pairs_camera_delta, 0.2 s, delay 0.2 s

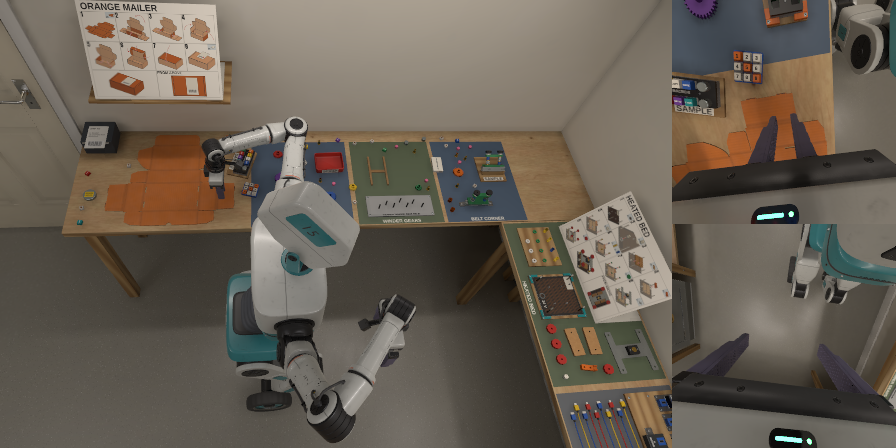R 134 342 1365, -10 50 86, -10 -86 50, 128. L -442 -121 1791, -10 50 86, 7 87 -50, 25. Base. Camera 2394, 10 -51 -86

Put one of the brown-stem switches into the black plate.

R: position x=+0 y=+0 z=+0 | L: position x=+0 y=+0 z=+0 | base forward=-123 left=+0 turn_left=-0.3
